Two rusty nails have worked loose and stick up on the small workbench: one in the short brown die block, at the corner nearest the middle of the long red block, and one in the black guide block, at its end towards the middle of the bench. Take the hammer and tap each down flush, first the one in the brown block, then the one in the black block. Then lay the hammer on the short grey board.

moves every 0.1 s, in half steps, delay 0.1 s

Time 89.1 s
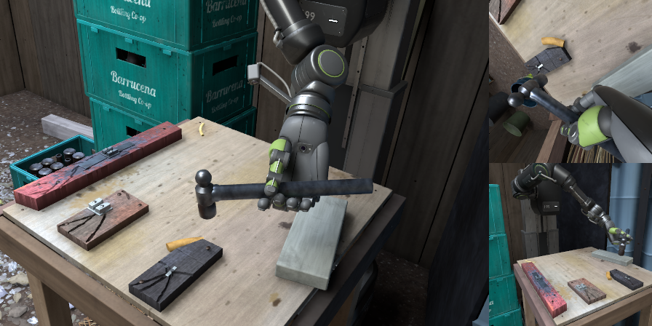C531 R518574373469493405499600493001t517543611i525565613m505554611r489557610l473563599e501501463

R469690490532504450500t501519491i498482495e466610474
R473680495530504455500e468604480
R502466504494500510500e506478504
R529310510469496548500e535390523
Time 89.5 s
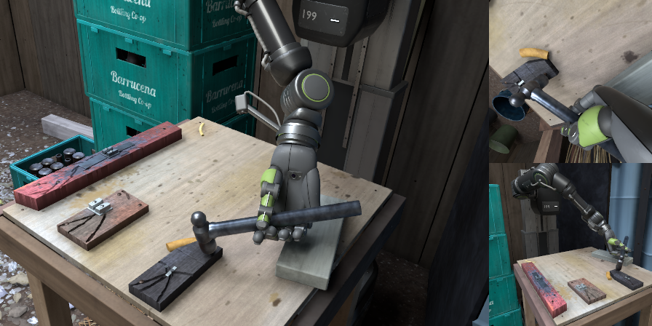C531 R515596372467510406516599505002t516542611i523566613m505554611r489557610l473563599e498513461

R527342511475496541500
R505494506500500504500t504520491m500498499l499499500
R473662490527504459500
R469700490533504449500e467616476
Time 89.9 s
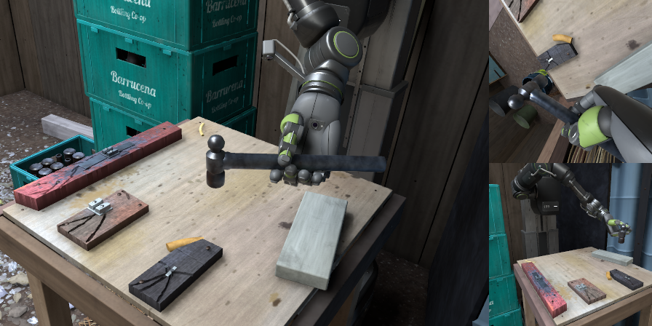C531 R519572374469491405496600492002t516542611i523566613m505553610r489557610l473563599e502500464

R496518502503500496500t503521490l499498500e499506498
R525320510470496545500e533394522
R530320512470496545500i500484495
R511452508493500512500i500482495m500499499l500499500
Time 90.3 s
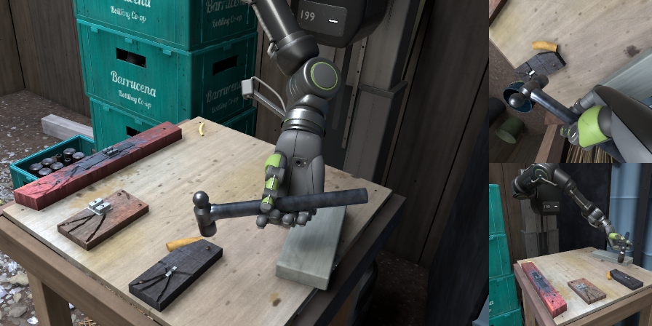C531 R517579373468497405503600496002t516541612i523566613m505553610r489557610l472561599e500503463

R481632493522504467500
R466714489536504445500
R491564500510500484500e490532494
R519342508475496541500e529406519
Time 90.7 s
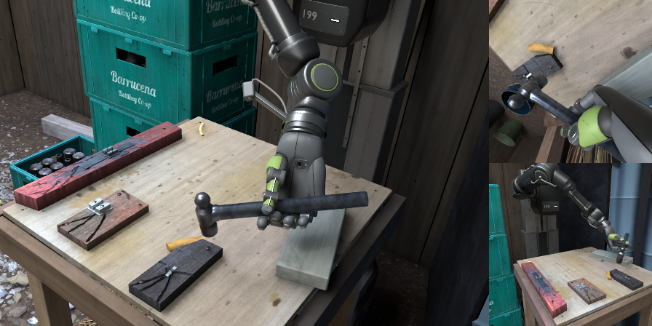C531 R516594373467509406515599504002t516541612i524565613m505553610r489557610l472562599e498513461

R533306513469496548500t504523489i500485495e535390523
R516418510488500521500e519456511
R487600495517502474500e483556484
R466720489535504444500e463628473
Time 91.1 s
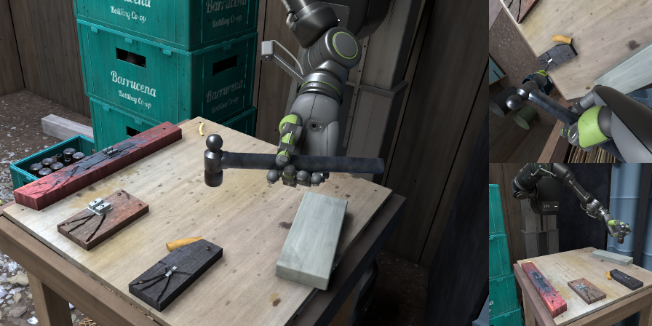C531 R519570374469490405495600491002t516541612i525565613m505553610r489557610l472562599e502499464

R486606498517502474500e480560490
R517374508480496534500t504521490l500497500e521426517
R533296513468494550500t505524489i498487496m500501500l499497500e534384526
R521382512
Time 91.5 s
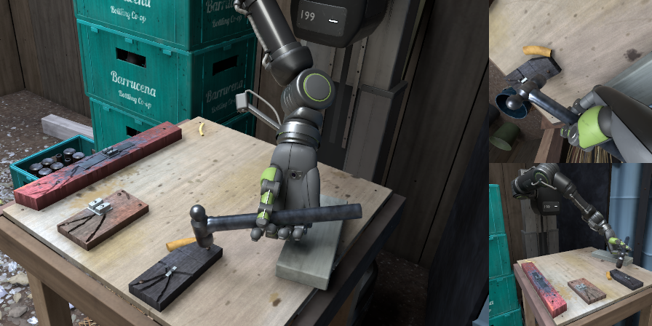C531 R516585372468501405507600499001t516541611i526564613m505553610r489557610l472562599e500507462

R493566499510502484500
R467712487534504446500i498485495m500502501l500498500
R479646497523502465500e477578484
R510416506486498522500e519444511
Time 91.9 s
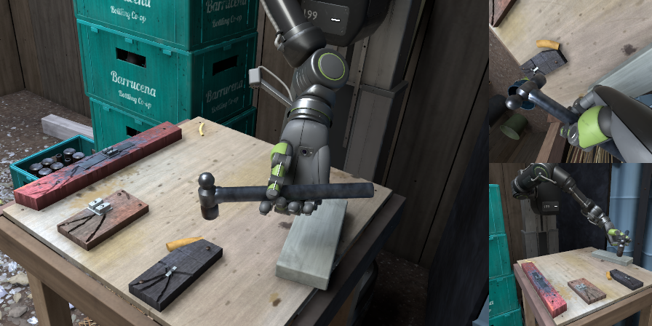C531 R516589373467505406512599502002t517541612i526564613m506554610r489557610l472562600e499510461

R533298513468496550500
R526360512479498534500
R498530501506502493500
R468692489532504451500
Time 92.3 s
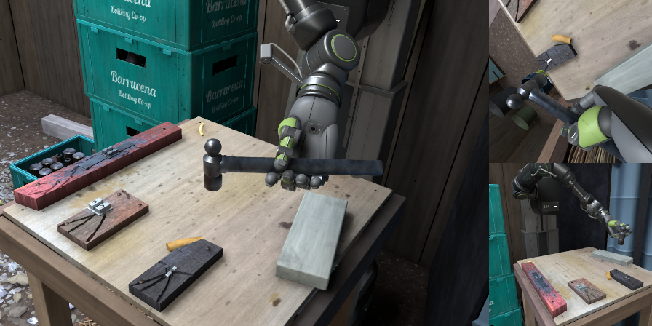C531 R519570374469490405495599491002t517542611i526565613m506555610r489557610l472562599e503499464

R471688494531504452500e470606479
R496524506504500494500e497508499
R519408511486498522500e513442509
R517422508e511456508
